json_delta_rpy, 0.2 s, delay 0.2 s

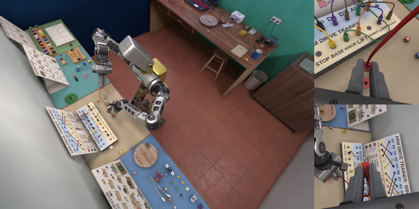R 407 28 479, 50 50 -71, 79 8 61, 11. L 443 24 139, 50 -47 -73, -70 -71 -2, 11. Base. Camera 515 620 1245, -34 -32 -88, -78 62 8

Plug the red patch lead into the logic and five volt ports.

{"right": {"position": {"x": 19.0, "y": -8.9, "z": -44.9}, "rotation": {"roll": -7.9, "pitch": -6.4, "yaw": 8.6}, "grip": 0.00}, "left": {"position": {"x": 35.1, "y": 37.8, "z": 5.0}, "rotation": {"roll": 0.0, "pitch": -0.2, "yaw": 2.9}, "grip": 0.00}}
